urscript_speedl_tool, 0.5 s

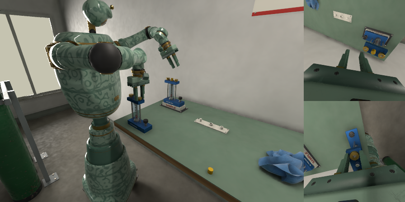R -71 279 719, 0 100 0, -74 0 -68, 31. L 154 146 954, 47 88 -13, -61 42 67, 30. Base. Camera 467, 0 39 92, 100 1 0

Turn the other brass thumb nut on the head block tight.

speedl(in_tool([-0.025, 0.002, -0.071, -0.01, 0.00, -0.36]), a=5) # right
rq_move(184) # right
speedl(in_tool([0.000, 0.000, 0.000, 0.00, 0.00, 0.00]), a=5) # left
rq_move(185) # left
set_base([0.000, 0.000, 0.000])
